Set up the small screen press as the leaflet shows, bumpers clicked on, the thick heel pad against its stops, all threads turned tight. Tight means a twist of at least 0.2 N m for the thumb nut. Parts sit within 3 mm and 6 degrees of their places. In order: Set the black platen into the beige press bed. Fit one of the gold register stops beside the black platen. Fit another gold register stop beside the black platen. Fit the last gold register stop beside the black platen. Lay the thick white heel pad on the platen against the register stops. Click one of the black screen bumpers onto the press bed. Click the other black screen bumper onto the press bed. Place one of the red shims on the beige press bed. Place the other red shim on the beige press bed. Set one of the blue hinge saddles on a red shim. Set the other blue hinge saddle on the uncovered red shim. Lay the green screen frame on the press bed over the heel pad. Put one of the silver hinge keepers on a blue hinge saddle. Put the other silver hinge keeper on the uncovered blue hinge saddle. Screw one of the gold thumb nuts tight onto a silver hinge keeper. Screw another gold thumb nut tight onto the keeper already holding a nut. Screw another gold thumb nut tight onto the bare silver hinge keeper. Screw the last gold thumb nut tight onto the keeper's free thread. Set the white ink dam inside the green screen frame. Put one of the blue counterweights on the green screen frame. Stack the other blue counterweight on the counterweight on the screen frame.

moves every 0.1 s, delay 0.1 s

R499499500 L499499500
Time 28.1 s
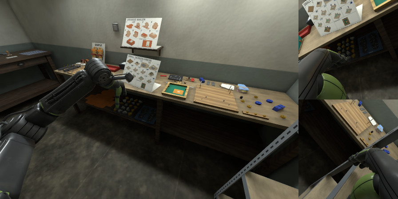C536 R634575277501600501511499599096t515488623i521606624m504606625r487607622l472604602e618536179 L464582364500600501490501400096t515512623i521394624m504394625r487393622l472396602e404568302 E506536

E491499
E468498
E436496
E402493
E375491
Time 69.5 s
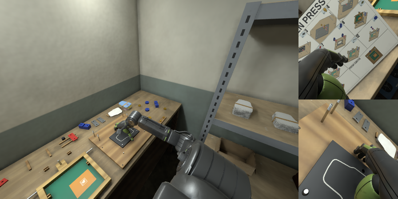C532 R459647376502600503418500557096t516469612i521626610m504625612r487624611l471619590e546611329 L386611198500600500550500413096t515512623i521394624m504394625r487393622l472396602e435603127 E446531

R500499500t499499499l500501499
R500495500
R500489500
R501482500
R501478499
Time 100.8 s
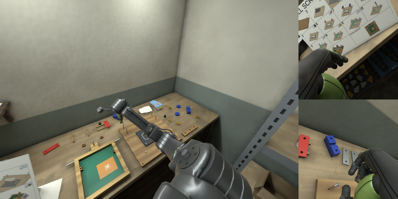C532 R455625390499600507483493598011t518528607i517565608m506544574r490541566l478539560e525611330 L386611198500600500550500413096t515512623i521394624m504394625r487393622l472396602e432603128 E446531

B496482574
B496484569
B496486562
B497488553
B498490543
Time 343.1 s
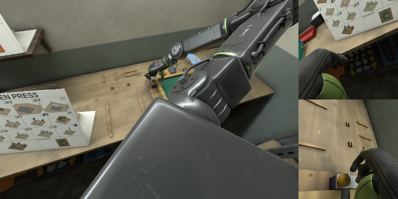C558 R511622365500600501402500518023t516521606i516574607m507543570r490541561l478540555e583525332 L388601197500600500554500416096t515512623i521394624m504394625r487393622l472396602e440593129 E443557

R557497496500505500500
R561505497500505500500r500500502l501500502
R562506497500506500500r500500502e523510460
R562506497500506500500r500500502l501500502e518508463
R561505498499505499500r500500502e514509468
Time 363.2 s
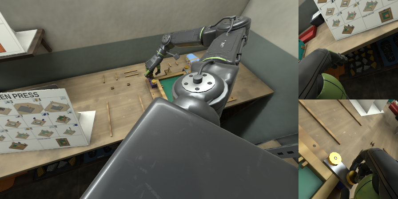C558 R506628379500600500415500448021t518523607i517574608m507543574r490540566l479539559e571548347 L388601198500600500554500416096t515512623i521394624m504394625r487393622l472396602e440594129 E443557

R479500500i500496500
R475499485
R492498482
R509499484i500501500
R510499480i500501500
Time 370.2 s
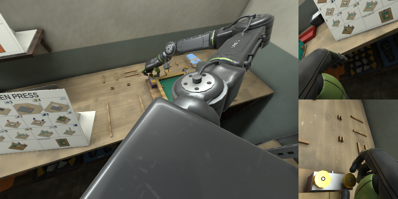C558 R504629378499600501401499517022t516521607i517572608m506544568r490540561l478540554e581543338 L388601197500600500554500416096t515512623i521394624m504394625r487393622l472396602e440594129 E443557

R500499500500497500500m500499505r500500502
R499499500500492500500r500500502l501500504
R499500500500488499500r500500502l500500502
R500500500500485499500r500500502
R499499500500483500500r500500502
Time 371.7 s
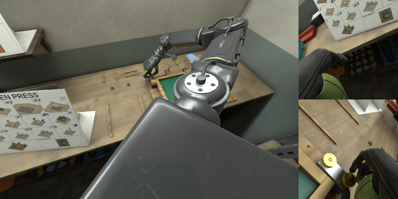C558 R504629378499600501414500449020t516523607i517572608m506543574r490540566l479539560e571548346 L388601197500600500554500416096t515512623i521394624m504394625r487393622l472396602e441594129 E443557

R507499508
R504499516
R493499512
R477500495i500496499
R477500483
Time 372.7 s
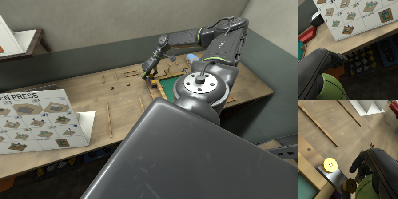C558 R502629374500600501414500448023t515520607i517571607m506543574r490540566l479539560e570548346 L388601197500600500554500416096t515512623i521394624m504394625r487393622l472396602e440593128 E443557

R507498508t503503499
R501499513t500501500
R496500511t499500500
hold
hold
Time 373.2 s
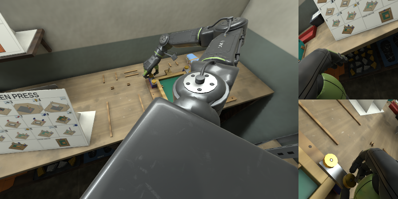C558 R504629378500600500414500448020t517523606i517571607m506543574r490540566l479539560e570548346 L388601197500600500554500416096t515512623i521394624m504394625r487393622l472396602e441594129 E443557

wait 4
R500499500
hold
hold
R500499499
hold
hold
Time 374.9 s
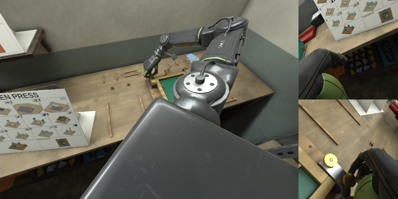C558 R504628378500600501414500448011t517528607i517566608m506543574r490540566l479539559e570548346 L388601197500600500554500416096t515512623i521394624m504394625r487393622l472396602e440594129 E443557

R499499500500501500500t503524487m500500497r500500497l501501497
R499498501500508501500t503525486i505476485m500500497r500500497
R499497501500515501500t503525487i505476486m500500497r500500497l500500498
R498497502501516500500m500500497r500500497l500500498
R498498502501513500500m500500497l500500498
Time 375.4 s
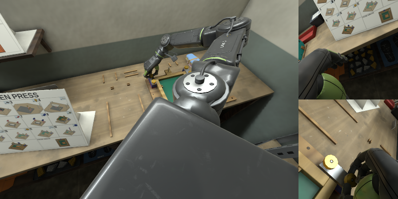C558 R504629377500600500410500457006t518532605i518563606m506543569r490540561l479540555e572547345 L388601197500600500554500416096t515512623i521394624m504394625r487393622l472396602e440594129 E443557

R498498503500512500500t502524485m500500497r500501497l500501498
R499498503500512500500
R499498503500512500500t501523486i505478486m500501497l500501498e508501495
R499498503500512500500t501522487r500501499
R499498503500512500500t501521487i505479487l500501499
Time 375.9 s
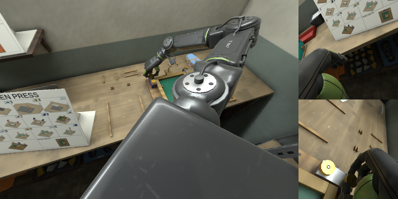C558 R504629377500600500402500478006t519532606i518563607m506544565r490541557l478541552e576546342 L388601198500600500554500416096t515512623i521394624m504394625r487393622l472396602e440593129 E443557

R499499504501512500500t500520488m500501499r499501499l500501499
R499499504501512500500i504480488r499501499
R499498504500512500500t500520489i504481489
R499498504500512501500t501519489r500501499
R499499504500512501500
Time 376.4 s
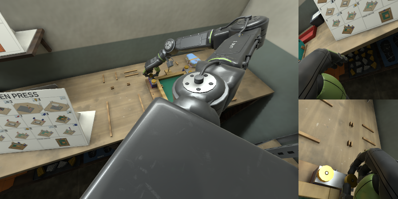C558 R504628377500600500400500498007t518532606i519563607m506545563r490542556l478542551e579545340 L388601198500600500554500416096t515512623i521394624m504394625r487393622l472396602e440593130 E443557

R500499504500512500500
R500498504500511500500
R500498504501508500500
hold
hold
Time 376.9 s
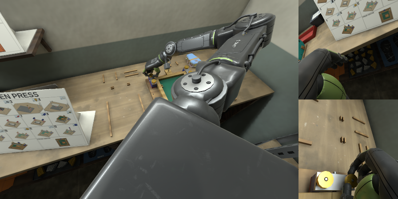C558 R504628377500600501401500516007t517532606i518563607m506545563r490543556l478542551e581542338 L388601198500600500554500416096t515512623i521394624m504394625r487393622l472396602e440593129 E443557

hold
R500500501500500500500
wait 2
R500499503t503518490i503483490
Rt503516492i503484492
Rt501508497i501492497
Rt500499500i501500500
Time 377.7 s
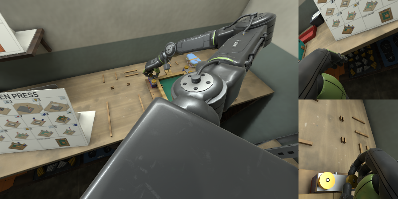C558 R504628376500600501401500516006t517532606i518562606m506545563r490543556l478542551e581542338 L388601198500600500554500416096t515512623i521394624m504394625r487393622l472396602e440593129 E443557

Rt499497500i500502500
Rt499495501i500503500
Rt499491500i499508500m500499504r500499502l500499501
Rt499492500i498508500m500498507r500498506l501498505
Rt500496500i498507500m500498508r500499504l500499504
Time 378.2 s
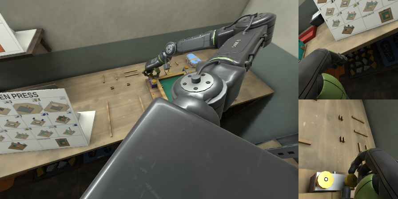C558 R504628377500600501401500516017t517524606i518569607m506544565r490542557l478541551e581542338 L388601197500600500554500416096t515512623i521394624m504394625r487393622l472396602e440593129 E443557

Ri499502500m500500506r500498504l501498504
R500499501500498500500i500499500m500501504r500499505l501498503
R500498503500496500500m500501503l501499503
R499498502500492500500m500500502r500501503
R499499501500487500500l500500501
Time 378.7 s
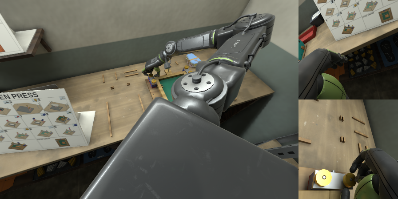C558 R504628378500600501401499512021t517522607i517572607m506544574r490540565l479539558e581543338 L388601197500600500554500416096t515512623i521394624m504394625r487393622l472396602e440593129 E443557

R499499500500484500500r500500501l500500501
R499499500500483500500l500500501
R499499500500483500500
R499499500500483500500
R499499500500483500500
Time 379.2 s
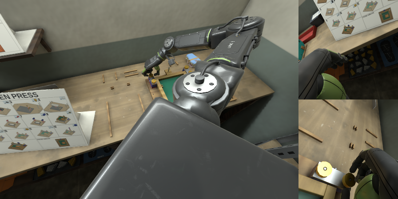C558 R504628378499600501402500483020t517522607i517571607m506544574r490540566l479539559e578546341 L388601197500600500554500416096t515512623i521394624m504394625r487393622l472396602e440593129 E443557

R499500499500483500500
R499499500500484500500
R500499500500484499500
R499499500500487500500
R500499499500491500500
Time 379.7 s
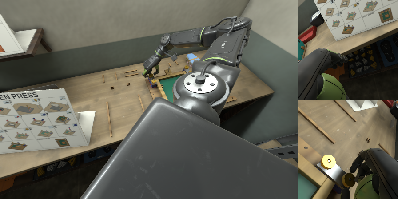C558 R504628378500600501411500454020t517522607i517571607m506544574r490540566l479539559e572548345 L388601197500600500554500416096t515512623i521394624m504394625r487393622l472396602e440593129 E443557

R500499499500495500500
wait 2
R500500500
Rt501506500i501495501
Rt501512500i501489501
Rt500508500i500496500
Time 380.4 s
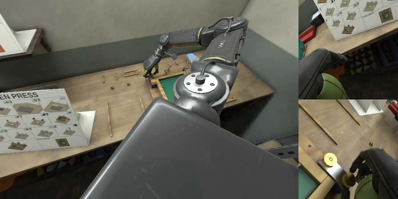C558 R504628378499600501414500448019t517523607i517570607m506544574r490540566l479539559e570548346 L388601197500600500554500416096t515512623i521394624m504394625r487393622l472396602e440593129 E443557

Rt500505498i501495497m500500499r500500499l500500499
Rt501514492i503486491m500500497r500500497l501501498
Rt503523486i505477485l501501497
R499499499500501500500t503524486m500500497r500500497
R499498499500508500500t503525486i505476485m500500497r500500497l500500498
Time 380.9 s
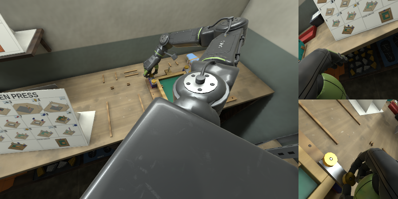C558 R504629378499600501414500448008t518531605i518565606m506544572r490540563l479540557e570548346 L388600197500600500554500416096t515512623i521394624m504394625r487393622l472396602e440593129 E443557

R499498498500514500500m500500497r500500497l500500498
R499498498500515500500m500500497r500500497l500500498
R499498499500513500500t504525485m500500497r500501497l500501498
R499498499500512500500
R499498499500511500500m500500497r500501498l500501498
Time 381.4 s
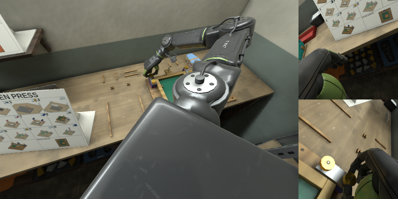C558 R504629378499600500406500467007t515532606i519564606m506544567r490540559l479540554e574547344 L388600197500600500554500416096t515512623i521394624m504394625r487393622l472396602e440593129 E443557

R499498500500511500500
R499498500500511500500
R499498500501512500500t508525484i504476486m500501498r499501499l500501499
R499498500501511500500
R499498500500508500500
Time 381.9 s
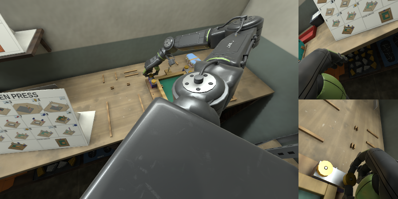C558 R504628378500600501401500487007t514532606i519564606m506544564r490541557l478541552e577545341 L388600197500600500554500416096t515512623i521394624m504394625r487393622l472396602e440593129 E443557

R499499500500506500500r500501499
R499499500500505500500
R499498500500504500500
R499499500500504500500t508525485i504478487
R499499500500504500500
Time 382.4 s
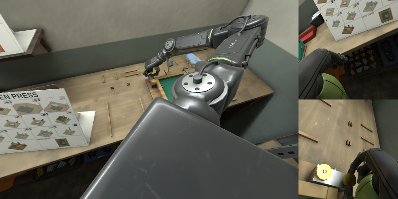C558 R504628378499600501400499497008t514531606i519564607m506545563r490542556l478542551e579544340 L388600197500600500554500416096t515512623i521394624m504394625r487393622l472396602e440593129 E443557

R499499500500504499500
R499499500500504499500
R499499500500505500500
R499499500500505500500
R499499500500504500500
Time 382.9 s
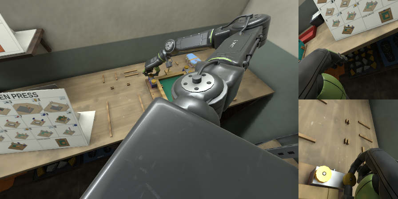C558 R504628378500600501400500504008t515531606i518564607m506545563r490542556l478542551e579543339 L388600197500600500554500416096t515512623i521394624m504394625r487393622l472396602e440593129 E443557

R499499500500504500500
R499499500500504500500
R499499500500505500500
R499499500500505500500
R499499500500504500500
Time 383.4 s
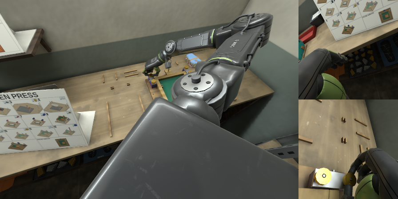C558 R504628378499600501401499511008t515531606i518564607m506545563r490542556l478542551e580543339 L388600197500600500554500416096t515512623i521394624m504394625r487393622l472396602e440593129 E443557

R499499500500504499500
R499499500500504499500
R499499500500503500500
hold
Rt509525485i505479488
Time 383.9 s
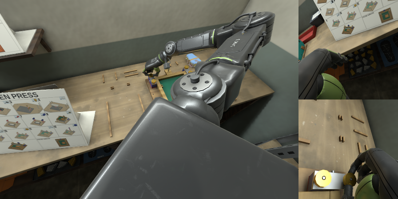C558 R504628378499600501401499516008t514531606i518564607m506545563r490542556l478542551e580542339 L388600197500600500554500416096t515512623i521394624m504394625r487393622l472396602e440593129 E443557

hold
Rt507519490i503483492
Rt502507497i501494498
Rt499499500i500501500
R499499500t499497500i500502500
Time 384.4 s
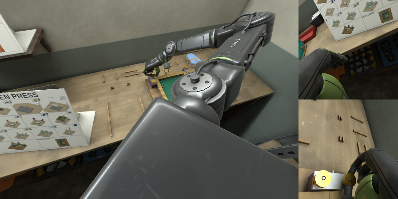C558 R504628378499600501401499516009t514531606i518565608m506545563r490542556l478542551e580542338 L388600197500600500554500416096t515512623i521394624m504394625r487393622l472396602e440593129 E443557

Rt500495501i500504500
Rt501492501i499506500m500499505r500500503l501498502
Rt503492501m500498507r500499504l500499503
Rt502497499m500499509r500498507l501498505
Rt502500499m500500506r500500504l500499503
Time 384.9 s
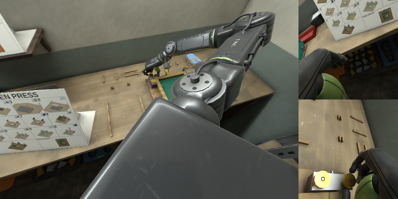C558 R504628378499600501401499517021t515521607i517571608m506543568r490542559l478541554e580542338 L388601197500600500554500416096t515512623i521394624m504394625r487393622l472396602e440593129 E443557

R500500500500498500500m500501504r500500503
R500500500500494500500r500500502l500500502
R500499500500490499500r500500502
R499499499500486499500m500500501r500500502
R499499500500484500500l501500502
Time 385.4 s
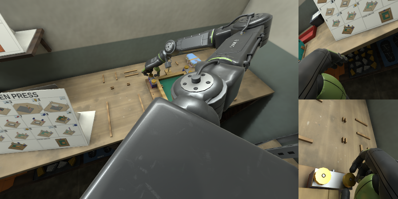C558 R504628378500600501400500506021t517522606i517572608m506544574r490541564l478540558e580543339 L388601197500600500554500416096t515512623i521394624m504394625r487393622l472396602e440593129 E443557

R499499500500483501500r500499501
R499499500500483500500r500499501
R499499499500482500500
R499499500500482500500
R500499500500483500500
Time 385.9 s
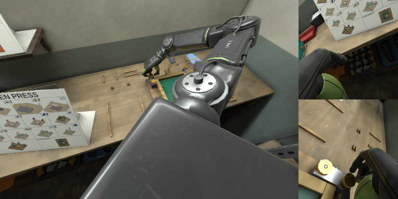C558 R504628378499600501403500474021t517522606i517572608m506544574r490540566l479539559e576546342 L388601197500600500554500416096t515512623i521394624m504394625r487393622l472396602e440593129 E443557

R499499500500484500500
R499499499500485500500
R500499499500488500500
R500500500500492500500
hold
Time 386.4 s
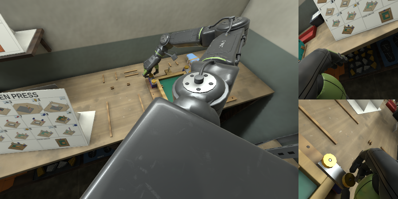C558 R504628378499600500413499450021t517522606i517572608m506544574r490540566l479539559e571548346 L388601197500600500554500416096t515512623i521394624m504394625r487393622l472396602e440593129 E443557

R500499499500499499500
R500499499
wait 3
Rt501506500i501494500
Rt501512500i502488500
Ri501489500
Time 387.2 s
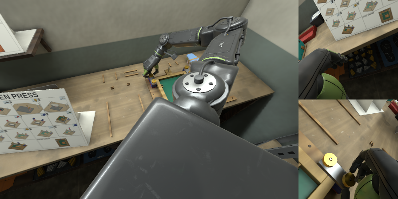C558 R504628378500600500414500448019t517523606i517571608m506544574r490540566l479539559e570548347 L388601197500600500554500416096t515512623i521394624m504394625r487393622l472396602e440593129 E443557

Rt500503498i501496497m500500499r500500499l500500499
R500499499t501513493i502487491m500500497r500500497l500500498
Rt503523487i505479485l500500497
R500498499500501500500t503524486i505478485m500500497r500500497
R499498499500508500500t504526485i505475485m500500497r500500497l501501498
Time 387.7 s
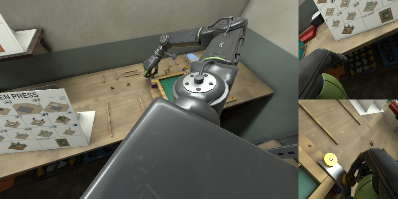C558 R504629378500600500414500448009t517530606i518564606m506544572r490540564l479539557e570548346 L388601197500600500554500416096t515512623i521394624m504394625r487393622l472396602e440593129 E443557

R499497499500515500500m500500497r500500497l501501498
R499497499501515500500m500500497r500500497l501501498
R499498499501512500500m500500497r500500497l500500498
R499498500500509500500
R499498500500506500500t508526484m500500497r500501498l500500498
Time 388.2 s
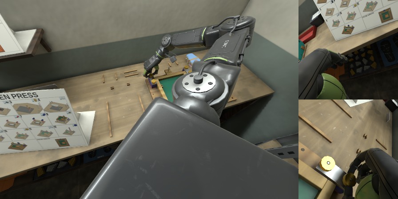C558 R504628378500600501406500466008t513530606i519563607m506544567r490540559l479541554e574546344 L388600197500600500554500416096t515512623i521394624m504394625r487393622l472396602e440593129 E443557

R499498500500505500500
R499498500500504500500
R499498500500504500500t510525484i504477485m500501498r500501499l500501499
R499498500500505500500e505502497
R499498501500505500500t510525485i504477486r499501499l500501499
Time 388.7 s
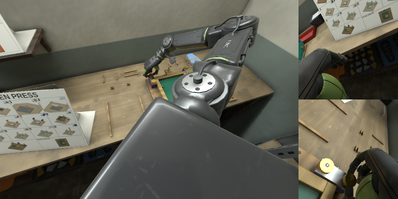C558 R504628378500600501404500473008t512531606i519563607m506544564r490541557l479541552e575546343 L388600197500600500554500416096t515512623i521394624m504394625r487393622l472396602e440593129 E443557

R499498500500504500500
R499499500500500500500
hold
hold
hold
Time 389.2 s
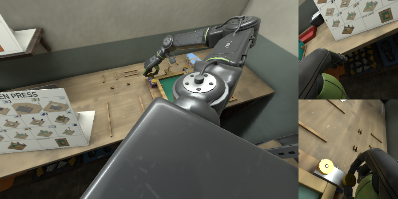C558 R504628378500600500403500476009t514530606i518564607m506545563r490542556l478542551e576546343 L388600197500600500554500416096t515512623i521394624m504394625r487393622l472396602e440593129 E443557

hold
Rt508523486i504479488r500501499
Rt504511495i501490496
Rt500499500i500499500r500499500
Rt499497500i499502500r500499501
Rt500495501i500503500
R500500500t500496500
Rt500498499
Rt501500499i500501500m500499503r500500502l500499502
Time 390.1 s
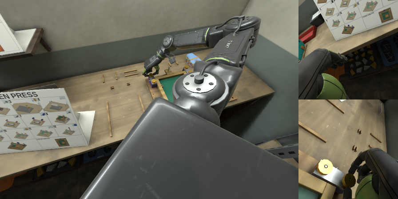C558 R504628378500600500403500476016t513525607i518567608m506545563r490542557l478542551e576546342 L388600197500600500554500416096t515512623i521394624m504394625r487393622l472396602e440593129 E443557

R500499499t502499500i499503500m500499506r500498503l500499503
R500493498t502495500i499506500r500499506l501497504
R500486497500499500500m500500506r500499504l501499505
R502485490500498500500t501497500m500500506
R506489480500497500500r500500502l500500503
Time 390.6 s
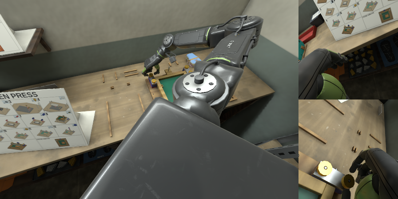C558 R504625377500600500403500476022t515521606i517573608m506544569r490540562l479539556e577545341 L388600197500600500554500416096t515512623i521394624m504394625r487393622l472396602e440593129 E443557

R508496473501497500500t501500500r500500502
R508501472500497500500r500500502 L500500499
R505508479r500500502l501500501
R502515490500499499500
R500513498
